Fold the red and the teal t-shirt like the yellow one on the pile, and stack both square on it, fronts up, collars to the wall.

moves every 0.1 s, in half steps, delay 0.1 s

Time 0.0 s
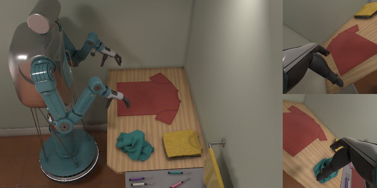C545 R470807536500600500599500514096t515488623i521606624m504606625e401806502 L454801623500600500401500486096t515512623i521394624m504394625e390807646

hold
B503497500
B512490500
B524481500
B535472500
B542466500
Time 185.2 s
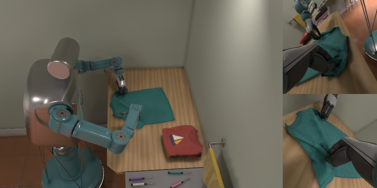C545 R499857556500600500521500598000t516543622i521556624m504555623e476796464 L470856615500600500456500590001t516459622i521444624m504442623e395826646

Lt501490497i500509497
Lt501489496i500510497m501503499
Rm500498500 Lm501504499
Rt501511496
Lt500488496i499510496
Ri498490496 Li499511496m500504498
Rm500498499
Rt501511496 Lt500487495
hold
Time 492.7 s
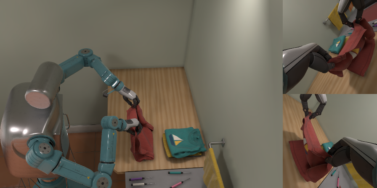C545 R497812494522598502582480554000t515541623i520556625m504556624e459808419 L493810543524597502410522537000t516459622i520446625m504448624e418776611

R516462516501502491500e514474515 L514462520500498493500
R515458518501502491500 L515460518502500492500
R515456518501500491500 L515460518501500491500
R515456518503500490500 L515458518501498491500
R515454518503500490500t503516494 L517454519501498491500
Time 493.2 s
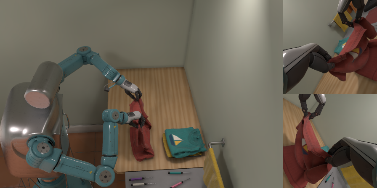C545 R502802498530596502580474553000t515541623i520556625m504556624e462801424 L497800547531595503411528536000t516459622i520446625m504448624e416773612

R516452516501502489500 L515454518501500491500
R516450516501502489500 L513454517501500491500
R515450518501502489500e516458512 L514452520501498491500e495478504
R515450518503500490500e519448504 L515450518501498491500
R514450515503500490500e515450506 L513450517501498491500
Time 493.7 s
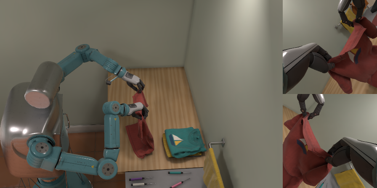C545 R506789503538592504578466552000t515542623i520556625m504556624e466791428 L502788552538592504413535535000t516459622i520446625m504448624e415768613

R514450515501502491500e512452507 L512452516501498489500
R512450516501502489500e512450507 L512452516501498489500
R513450514503502490500i500487495e509456508 L513452514501500491500
R512452511502500492500 L511454513500500493500
R512452511502500492500 L510454510499498490500
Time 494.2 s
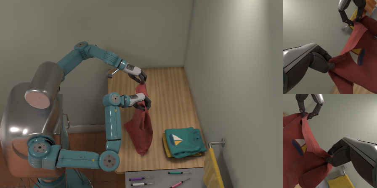C545 R510776507546589505576458550000t515542623i521556625m504556624e469780430 L505775556546589504416542535000t516459622i520446625m504448624e415765613

R509454512501502491500 L509456512499498490500
R507456511501502491500 L510458510501498491500
R508458509502502492500 L508460509500498493500
R508462507502500492500 L507462508500498493500
R507464508502500492500 L505466507501500494500
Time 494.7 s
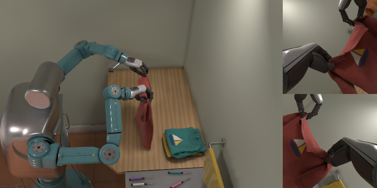C545 R513764510552585505573452548000t515542623i521556625m504556624e469774434 L508764559552585505419548533000t516459622i520446625m504448624e415762612

R507466508501502494500 L505468507501500494500
R506470506501502494500 L505472507
R502482504 L502482504499500497500
L502494501
hold
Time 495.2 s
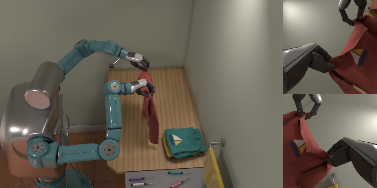C545 R514757511556583506571449548000t515542623i521556625m504556624e469770436 L509757561556583505421551533000t516458622i520446625m504448623e416761612

hold
hold
hold
hold
hold
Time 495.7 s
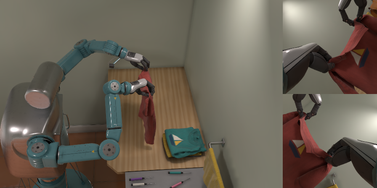C545 R514757511556583506571449548000t515542623i521556625m504556624e469770436 L509757561556583505421551533000t516458622i520446625m504448623e416761612

hold
hold
hold
hold
hold
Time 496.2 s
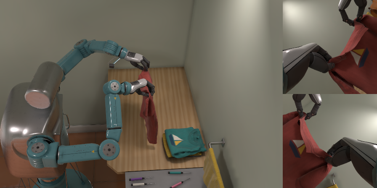C545 R514757511556583506571449548000t515542623i521556625m504556624e469770436 L509757561556583505421551533000t516458622i520446625m504448623e416761612

hold
hold
hold
hold
hold
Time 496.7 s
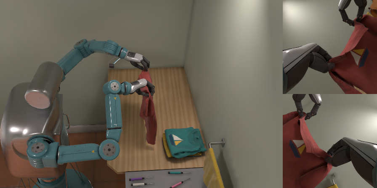C545 R514757511556583506571449547000t515542623i521556625m504556624e469770436 L509757561556583505421551533000t516458622i520446625m504448623e416761612

hold
hold
hold
hold
hold
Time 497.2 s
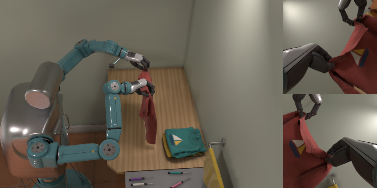C545 R514757511556583506571449547000t515542623i521556625m504556624e469770436 L509757561556583505421551533000t516458622i520446625m504448623e416761612

hold
hold
hold
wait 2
Le512526495
Le526548487
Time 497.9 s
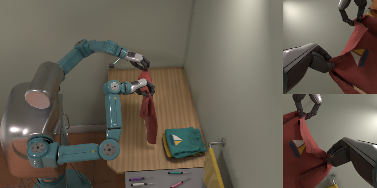C545 R514757511556583506571449548000t515542623i521556625m504556624e469770436 L509757561556583505421551533000t516458622i520446625m504448623e417763611

Le532556481
L500500500e535556476
Le536558470
Le537558464
Le538556457
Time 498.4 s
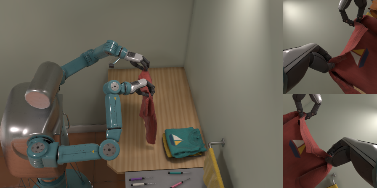C545 R514757511556583506571449547000t515542623i521556625m504556624e469770436 L509757561556583505421551533000t516458622i520446625m504448623e425778605

Le540556449
Le542552443
Le541548436
Le541542429
Le538536422
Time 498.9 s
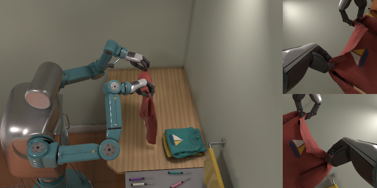C545 R514757511556583506571449548000t515542623i521556625m504556624e469770436 L509757561556583504421551533000t516458622i520446625m504448623e436791589

Le537530420
L500498500e533522418
Le531516414
Le526508418
hold
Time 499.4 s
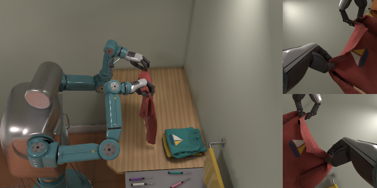C545 R514757511556583506571449547000t515542623i521556625m504556624e469770436 L509757561556583504421551533000t516458622i520446625m504448623e444797568

L500500500e506500481
hold
hold
hold
hold
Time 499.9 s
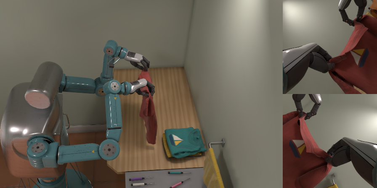C545 R514757511556583506571449547000t515542623i521556625m504556624e469770436 L509757561556583505421551533000t516458622i520446625m504448623e445797565

hold
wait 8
B501502500
B504510500
B508522499
L501502505 B513536499
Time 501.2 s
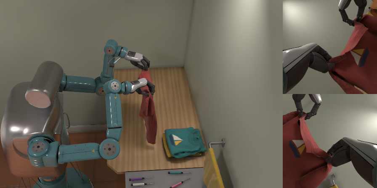C545 R515757515556583506571448547000t515542623i521556625m504556624e470770441 L510757564556583505421551533000t516458622i520446625m504448623e446797570

B516547499
B519553498
B520555498
B519553498
B516548499
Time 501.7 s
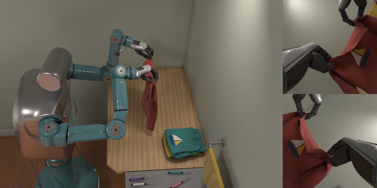C545 R521757544556583505572449547000t515542623i521556625m504556624e476770469 L517757594556583505421551534000t516458622i520446625m504448623e452797599

B513538499
B509525499
B504511499
hold
hold
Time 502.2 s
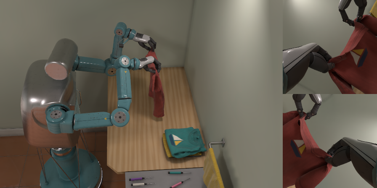C545 R524757556556583505572449547000t515542623i521556625m504556624e478770482 L519757606556583504421551534000t516458622i520446625m504448623e455797611

hold
hold
hold
hold
hold
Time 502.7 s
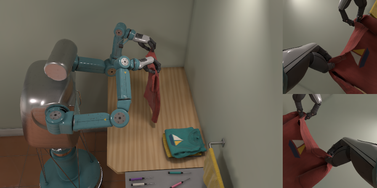C545 R524757556556583505572449547000t515542623i521556625m504556624e478770481 L519757605556583504421551534000t516458622i520446625m504448623e455797611

hold
hold
hold
hold
hold
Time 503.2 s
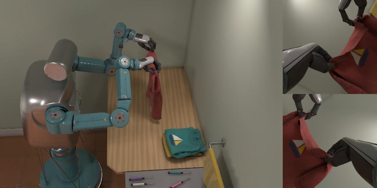C545 R524757556556583505572449547000t515542623i521556625m504556624e478770481 L519757605556583504421551534000t516458622i520446625m504448623e455797611

hold
hold
hold
hold
hold
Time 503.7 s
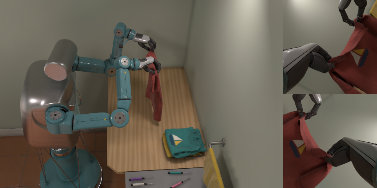C545 R524757556556583505572449547000t515542623i521556625m504556624e478770481 L519757605556583504421551534000t516458622i520446625m504448623e455797611

hold
hold
hold
hold
hold
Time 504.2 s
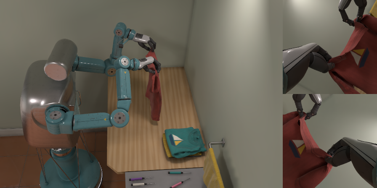C545 R524757556556583505572449547000t515542623i521556625m504556624e478770481 L519757605556583504421551534000t516458622i520446625m504448623e455797611

hold
hold
hold
hold
hold
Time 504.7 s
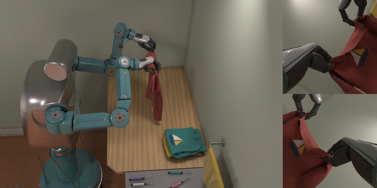C545 R524757556556583505572449547000t515542623i521556625m504556624e478770481 L519757605556583504421551534000t516458622i520446625m504448623e455797611

hold
hold
hold
hold
hold
hold
